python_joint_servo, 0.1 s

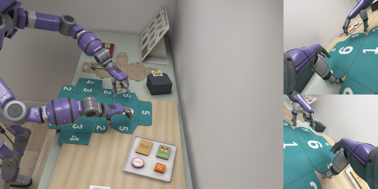R joints 72 34 -41 69 72 -42 -26, 683 -178 56, 28 19 -94, 77 54 34, 80, tips 15 -1 124, 21 94 125, 4 94 125, -12 95 122. L joints 100 31 -95 72 61 -19 23, 680 56 56, 28 -20 -94, -77 54 -34, 55, tips 15 1 125, 15 -94 125, 6 -43 74, -10 -40 66. Torso joints 444. Base. Camera 715 -1323 1038, 4 81 -58, 99 2 10
right.servo_j([1.261, 0.594, -0.711, 1.207, 1.257, -0.727, -0.452])
right.gripper.move(0.080)
right.move_thumb(0.015, -0.001, 0.124)
right.move_index(0.021, 0.094, 0.125)
right.move_middle(0.004, 0.094, 0.125)
right.move_ring(-0.012, 0.095, 0.122)
left.servo_j([1.742, 0.546, -1.655, 1.265, 1.070, -0.329, 0.409])
left.gripper.move(0.055)
left.move_thumb(0.015, 0.001, 0.125)
left.move_index(0.015, -0.094, 0.125)
left.move_middle(0.006, -0.043, 0.074)
left.move_ring(-0.010, -0.040, 0.066)
torso.move(0.444)
base.move(0.000, 0.000, 0.000)

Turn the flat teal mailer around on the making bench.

right.servo_j([1.251, 0.586, -0.710, 1.192, 1.264, -0.711, -0.473])
right.move_thumb(0.015, 0.000, 0.124)
left.servo_j([1.746, 0.530, -1.688, 1.240, 1.059, -0.299, 0.433])
left.gripper.move(0.054)
left.move_index(0.015, -0.095, 0.125)
left.move_middle(0.006, -0.043, 0.075)
left.move_ring(-0.011, -0.040, 0.066)
torso.move(0.443)
